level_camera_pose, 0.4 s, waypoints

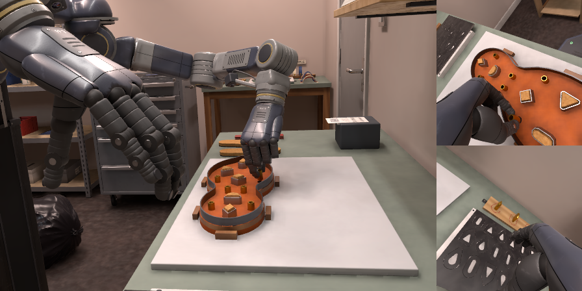R -105 116 366, 0 100 0, 98 0 -20, 96, tips 15 -12 123, 21 106 124, 4 106 125, -13 107 122, -28 104 102. L 71 272 854, 9 98 17, 49 -20 85, 0, tips 15 -36 124, 16 -59 126, 7 -45 63, -10 -43 55, -22 -42 50. Base. Camera 331, -1 24 97, 100 6 0
R474529341500600500598500480096t500500500i500500500m500500500r500500500l500500500 L518568463509598517549480585000t500500500i500500500m500500500r500500500l500500500 B500500500

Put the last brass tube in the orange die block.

L518569463508599514549484586000t502490497i501510497r500501500l501501500
